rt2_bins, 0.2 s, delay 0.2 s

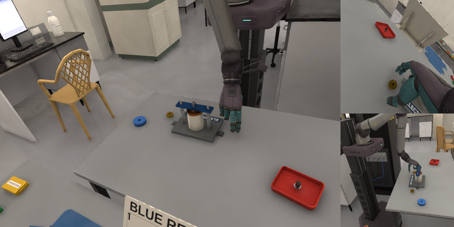R 425 168 34, 0 0 -100, 91 41 0, 75, tips 15 2 124, 24 92 126, 6 92 126, -10 41 66, -21 39 60. Base. Camera 1027 426 578, -58 -56 -60, -60 79 -15

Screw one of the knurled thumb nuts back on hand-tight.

0 128 128 123 128 128 128 94 128 131 128 128 126 128 128 125 128 128 128 128 128 128 128 128 128 128
